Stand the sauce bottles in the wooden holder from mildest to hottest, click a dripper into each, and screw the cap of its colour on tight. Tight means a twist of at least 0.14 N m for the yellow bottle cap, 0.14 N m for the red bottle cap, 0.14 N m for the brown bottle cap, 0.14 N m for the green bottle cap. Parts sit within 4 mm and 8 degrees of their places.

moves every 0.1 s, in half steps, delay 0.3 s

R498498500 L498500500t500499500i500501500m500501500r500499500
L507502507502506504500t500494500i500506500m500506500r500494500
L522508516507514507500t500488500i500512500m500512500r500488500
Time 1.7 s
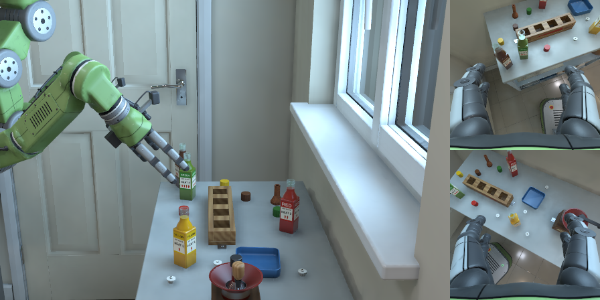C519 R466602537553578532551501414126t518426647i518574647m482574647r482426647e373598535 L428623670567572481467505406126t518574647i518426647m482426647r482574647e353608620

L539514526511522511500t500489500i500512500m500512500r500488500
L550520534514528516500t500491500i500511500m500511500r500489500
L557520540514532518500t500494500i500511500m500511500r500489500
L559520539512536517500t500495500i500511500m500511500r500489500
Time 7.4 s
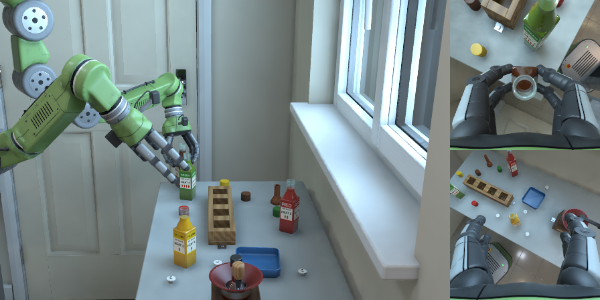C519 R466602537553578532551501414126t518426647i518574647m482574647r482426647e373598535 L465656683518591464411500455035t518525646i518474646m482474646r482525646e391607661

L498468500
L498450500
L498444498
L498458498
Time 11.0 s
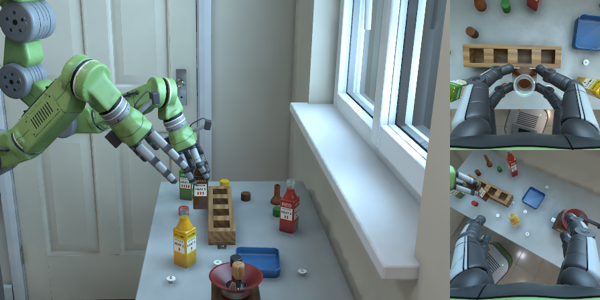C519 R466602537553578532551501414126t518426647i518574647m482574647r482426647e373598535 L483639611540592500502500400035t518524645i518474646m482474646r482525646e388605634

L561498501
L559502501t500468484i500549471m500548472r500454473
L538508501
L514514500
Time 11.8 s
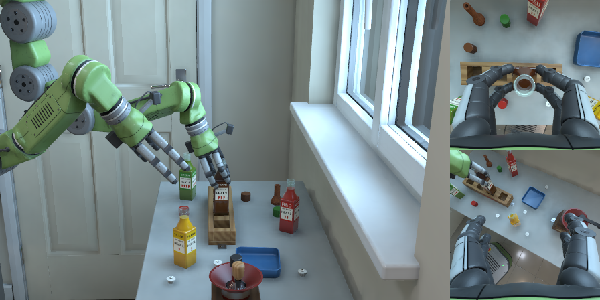C519 R466602537553578532551501414126t518426647i518574647m482574647r482426647e373599535 L497642611540592501502500400035t518524646i518474646m482474646r482525645e400602631

hold
hold
L496496500500500498500
L496496500
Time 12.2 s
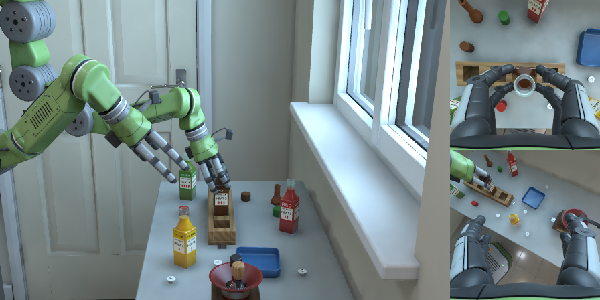C519 R466602537553578532551501414126t518426647i518574647m482574647r482426647e373599535 L497646611540592501502500400035t518525646i518474646m482474646r482525645e399603632

hold
L498498500
L498508500
L498518500
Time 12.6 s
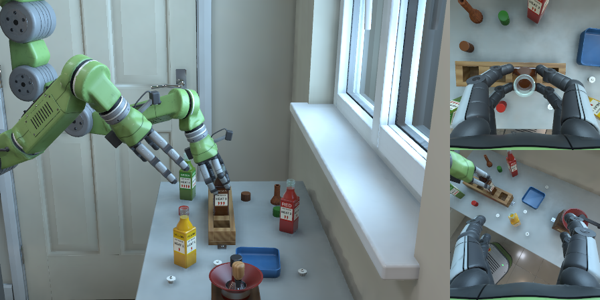C519 R466602537553578532551501414126t518426647i518574647m482574647r482426647e373599535 L497646611540591501502500400035t518525646i518474646m482474646r482525645e398604632

L498520500
L498516500
L498506500
hold
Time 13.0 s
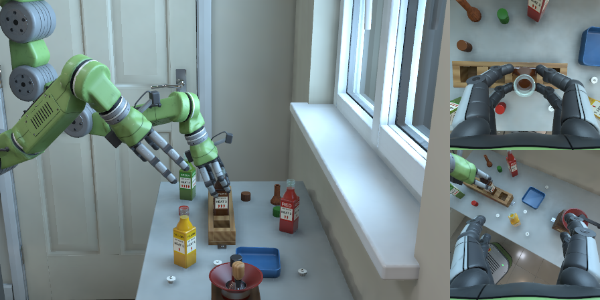C519 R466602537553578532551501414126t518426647i518574647m482574647r482426647e373599535 L497649611540591501502500400035t518524646i518474646m482474646r482525645e398604632

hold
hold
L496500500
L496502500
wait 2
L498506502
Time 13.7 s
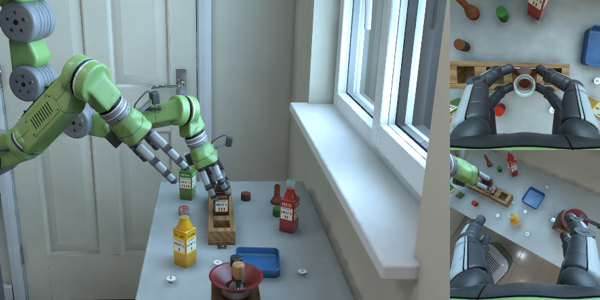C519 R466602537553578532551501414126t518426647i518574647m482574647r482426647e373599535 L497651611541591501502500400035t518525646i518474646m482474646r482525645e398605632

L498508502
hold
hold
L498510502t500483494i500528489m500527490r500474490
Lt499500500i500501500m500501500r500499500
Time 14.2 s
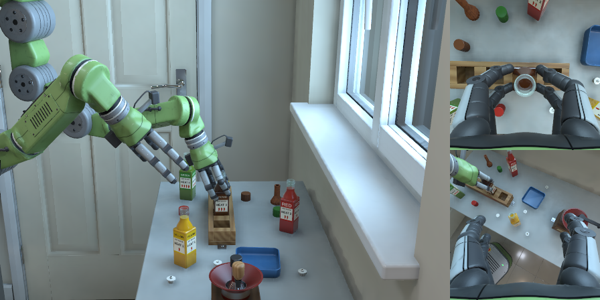C519 R465602537553578532551501414126t518426647i518574647m482574647r482426647e373598535 L497651611541591501502500400035t518525646i518474646m482474645r482525645e398605632

Lt500501500i500499500m500499500r500501500
Lt500501500i500499500m500499500r500501500
Lt500501500i500499500m500499500r500501500
Lt500502500i500498500m500498500r500501500
Lr500501500
Lm500499500r500501500
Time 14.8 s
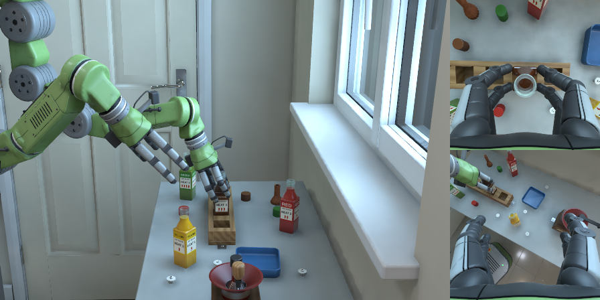C519 R465602537553578532551501414126t518426647i518574647m482574647r482426647e373599535 L497652611541591501502500400040t518527646i518471646m482472646r482528646e398605632

hold
hold
hold
R504490485498510502500 L494474501t500504500i500496500m500496500r500505500
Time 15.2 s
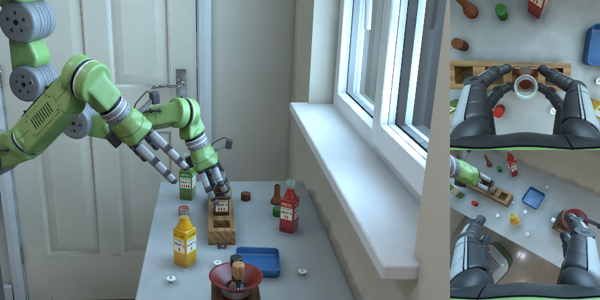C519 R466602537553578532551501414126t518426647i518574647m482574647r482426647e373599535 L497652611541591501502500400043t518529646i518470646m482470646r482529646e398605632

R511480471498524502500 L492446499t500505500
R515468456498534502500 L498420498500504498500m500496501
R518462446498542502500 L508410501498510496500e520480500
R521460441496546502500 L533410504495520493500t500501501e534476502
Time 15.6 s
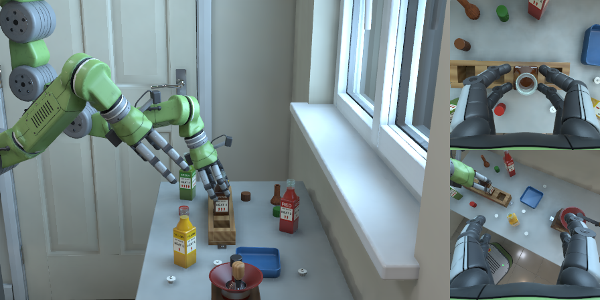C519 R467601534554579529547501411126t518426647i518574647m482574647r482426647e373598535 L497649611541591501502500400047t518531646i518468646m482469646r482531646e398605632

R521464443498546500500 L557420505495530491500i500499501r500501501e549472506
R520466451498540496500e514488496 L575430505494534487500e559472509
R515472458498534496500 L581440504494536483500i500499500
R509478471498524496500 L583442506493536479500
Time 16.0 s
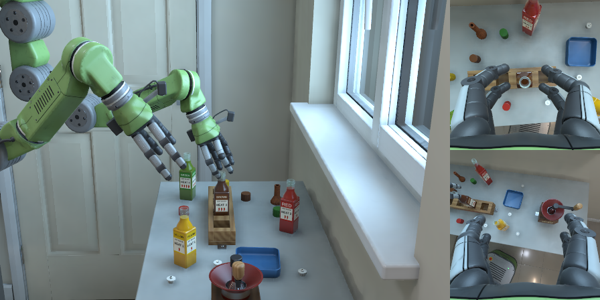C519 R471594522558580511518501402126t518426647i518574647m482574647r482426647e378594534 L501631611544589494492498400052t518534646i518466646m482465647r482534646e401601632

R504482481500516496500 L579442507493536477500
R501492492500508498500 L569450504495532478500
L559458503496526480500
L543470503496518484500
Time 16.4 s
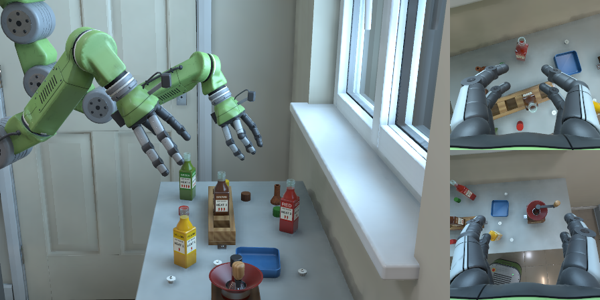C519 R475589514561579498496500400126t518426647i518574647m482574647r482426647e381591533 L519619612551583478466497406054t518535647i518465646m482465647r482535647e413595634

R496498500 L529480503499510488500
R496498500 L512490501499506494500
hold
hold
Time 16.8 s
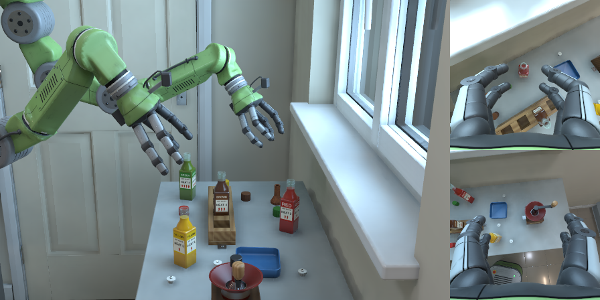C519 R475588513561579496494500400126t518426647i518574647m482574647r482426647e381590533 L531611612556576467450499413054t518535647i518465646m482465647r482535647e422589638

hold
hold
L498498500
hold
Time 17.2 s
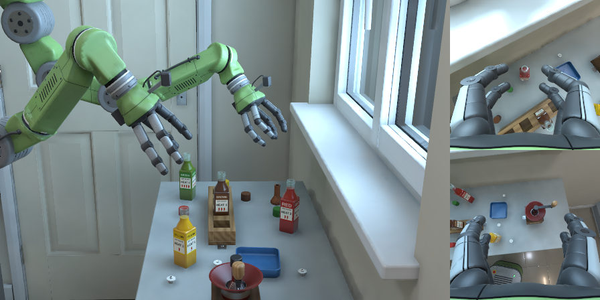C519 R475588513561579496494500400126t518426647i518574647m482574647r482426647e381590533 L532610612557575466448500414054t518535647i518465646m482465647r482535647e423588638

R496498500
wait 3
R498502500 L498502500
R498512500e502512500 L498512500e502514498
R496526500e502528500 L496526500e502530498
R496542500e504544500 L496540498e502544500
R498550498e502552500 L498550498e502550500
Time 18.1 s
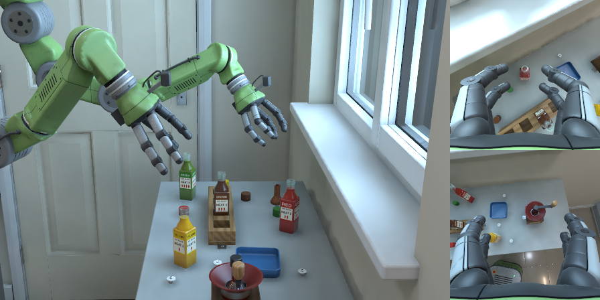C519 R475588513561579496494500400126t518426647i518574647m482574647r482426647e381590533 L532610612557575466449500414054t518535647i518465646m482465647r482535647e423588638

R498560498e500556500 L498560500e500554500
R498560500e498554500 L498558500e500552500
R498552500e500550500 L498550500e500548500
R498544500e502546500 L498544500e502546500
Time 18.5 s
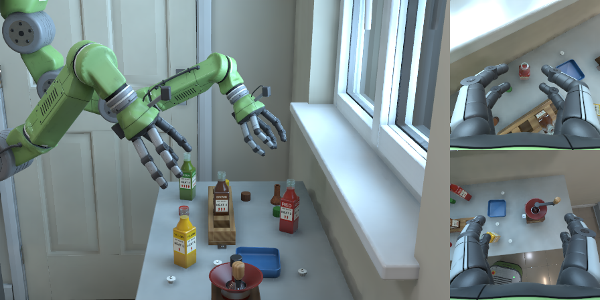C519 R475596513562579496494500400126t518426647i518574647m482574647r482426647e381599533 L532619612557575466449500414054t518535647i518465646m482465647r482535647e423597638

R496540500e504546500 L498542500e502544500
R496542500e504546500 L498542500e502544500
R498542500e504544500 L498542500e502544500
R498536500e506538499 L498534500e504542500
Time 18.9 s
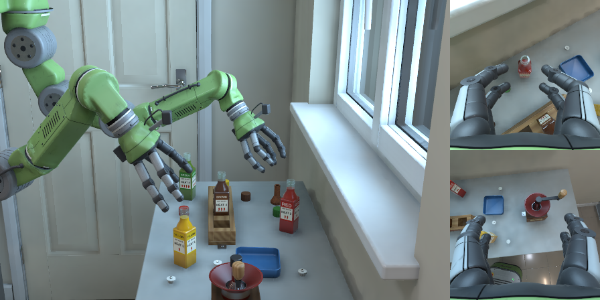C519 R475608513561579496494500400126t518426647i518574647m482574647r482426647e380610533 L532630612557575466449500414054t518535647i518465646m482465647r482535647e423608638

R498520500e506526499 L498520500e504528500
hold
hold
hold
